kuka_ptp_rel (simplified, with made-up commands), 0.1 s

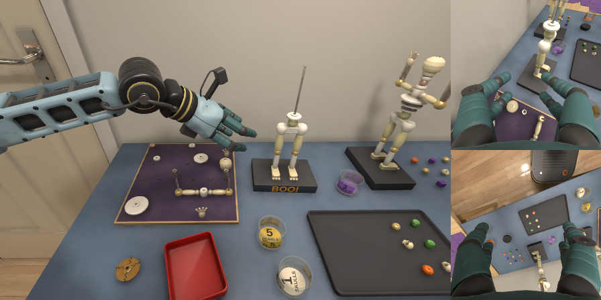R joints 162 45 -125 85 -45 116 125, 381 -280 298, 0 0 -100, 0 100 0, 112, tips 19 -66 131, 19 66 131, -19 66 131, -19 -66 131. L joints 115 68 -99 119 -82 46 -81, 522 139 143, 56 -56 -61, -71 -71 0, 46, tips 19 31 131, 19 -31 131, -19 -31 131, -19 31 131. Torso joints 448. Base. Head 20 37. Camera 134 30 402, 75 27 -61, 34 -94 0

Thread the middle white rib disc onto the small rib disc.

L: PTP_REL {A1 -2.02, A2 1.82, A3 -0.15, A4 -1.83, A5 2.10, A6 -0.70, A7 -5.35}
L: GRIP(46.4)
